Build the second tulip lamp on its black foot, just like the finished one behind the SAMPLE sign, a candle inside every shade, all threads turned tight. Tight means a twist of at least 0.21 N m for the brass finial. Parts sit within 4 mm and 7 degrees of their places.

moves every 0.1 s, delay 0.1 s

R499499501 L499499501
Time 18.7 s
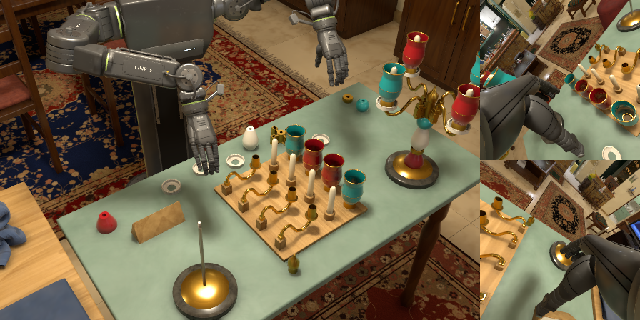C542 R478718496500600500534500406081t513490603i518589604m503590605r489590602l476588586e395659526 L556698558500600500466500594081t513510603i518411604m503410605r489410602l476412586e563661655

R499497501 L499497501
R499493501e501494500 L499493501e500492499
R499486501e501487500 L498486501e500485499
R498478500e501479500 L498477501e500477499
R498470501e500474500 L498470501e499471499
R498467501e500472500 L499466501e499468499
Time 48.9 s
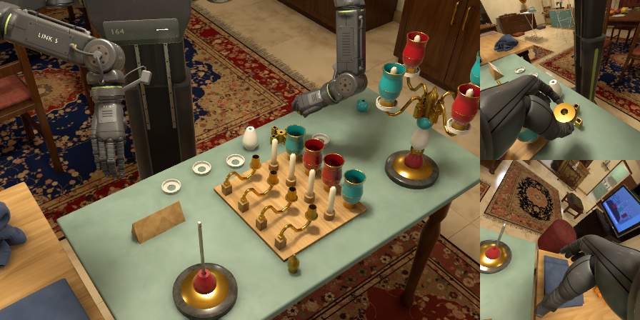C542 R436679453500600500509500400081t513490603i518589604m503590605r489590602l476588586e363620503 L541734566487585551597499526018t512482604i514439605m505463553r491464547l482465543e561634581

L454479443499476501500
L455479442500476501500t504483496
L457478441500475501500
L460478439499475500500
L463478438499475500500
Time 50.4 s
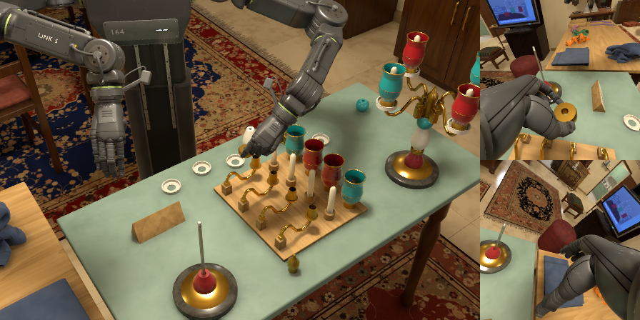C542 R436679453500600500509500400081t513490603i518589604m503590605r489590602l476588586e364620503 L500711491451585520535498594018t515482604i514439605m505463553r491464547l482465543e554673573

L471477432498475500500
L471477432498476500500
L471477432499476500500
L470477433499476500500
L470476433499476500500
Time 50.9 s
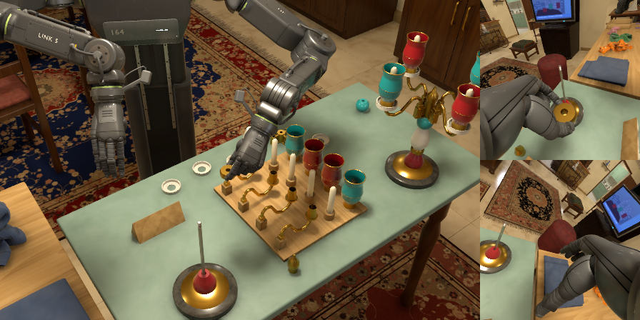C542 R436679453500600500509500400081t513490603i518589604m503590605r489590602l476588586e364620503 L489703464447585503504499600018t513482604i512440605m505463553r491464547l482465543e542681552

L470476434498476499500
L471478435498476499500
L474487445498479499500
L479498457499483499500
L486511473499489500500
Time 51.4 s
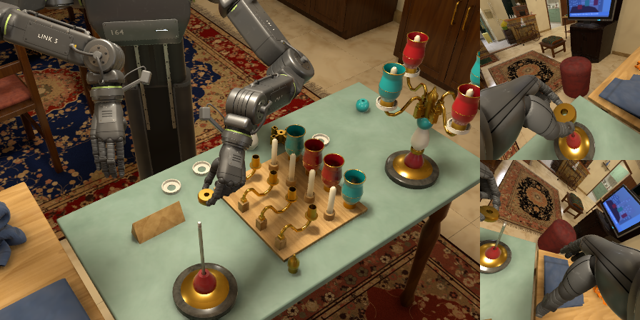C542 R436679453500600500509500400081t513490603i518589604m503590605r489590602l476588586e364620503 L479697438449585487474499597018t513482604i512440605m505463553r491464547l482465543e525681532

L493519487
L497516495
L499510499
hold
hold
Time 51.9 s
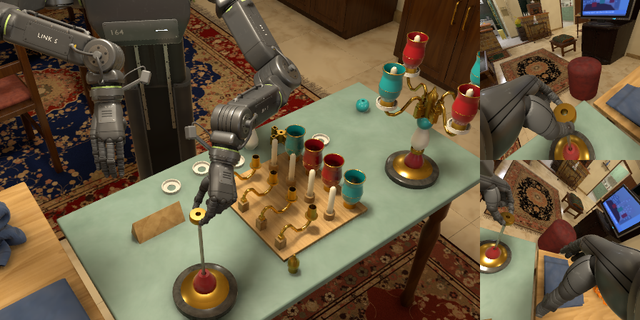C542 R436679453500600500509500400081t513490603i518589604m503590605r489590602l476588586e363620503 L477702433450585483467500595018t513482604i512440605m505463553r491464547l482465543e521683531

hold
hold
L500500502500500499500
L500502502499500498500
L500504501
L499505501499500498500
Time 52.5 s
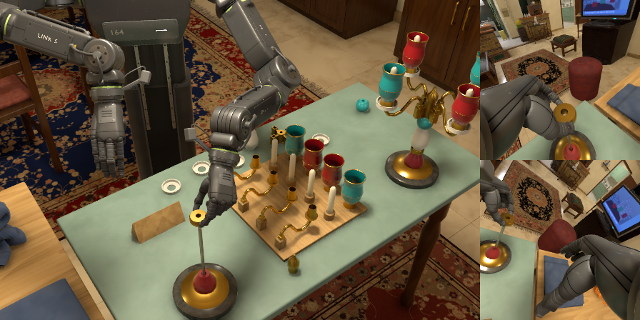C542 R436679453500600500509500400081t513490603i518589604m503590605r489590602l476588586e363620503 L477703433451585482467501594018t513482604i512440605m505463553r491464547l482465543e521684531

L499505501
L499506501
hold
L500502501
L500500502
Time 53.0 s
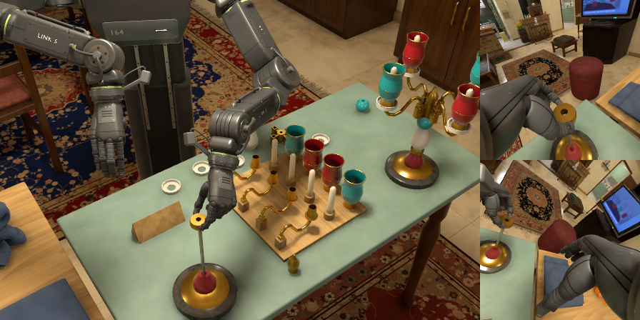C542 R436679453500600500509500400081t513490603i518589604m503590605r489590602l476588586e364620503 L477705433452586482467501594018t513482604i512440605m505463553r491464547l482465543e520684531

hold
hold
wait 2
L499512501
L499528501
L499548501
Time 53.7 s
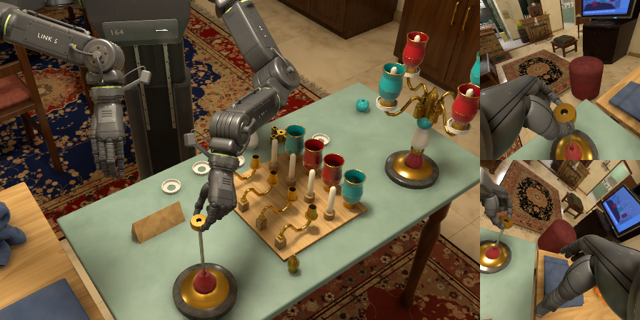C542 R436679453500600500509500400081t513490603i518589604m503590605r489590602l476588586e363620503 L477709433452586482467501594018t513482604i512440605m505463553r491464547l482465543e520685532

L500561501t500483496e489516507
L500570502e485517506
L500573502e482516504
L500569502
L499560502t501487497i502512497
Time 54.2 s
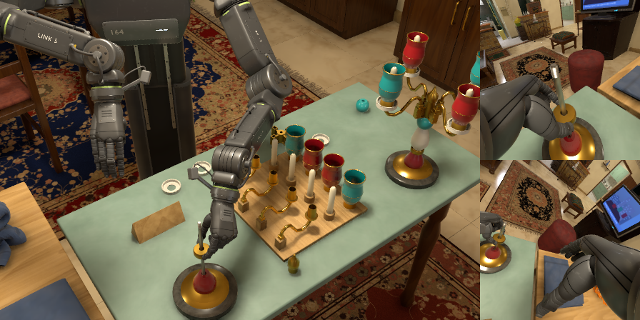C542 R436679453500600500509500400081t513490603i518589604m503590605r489590602l476588586e364620503 L477735433451586482468501595018t512482604i512440605m505463553r491464547l482465543e515692534

L499546502t501495499i501504499
L500531502t500501500i500499500
L500516502i500499500
Lt501502500i500499500
Lt501502500i500498500
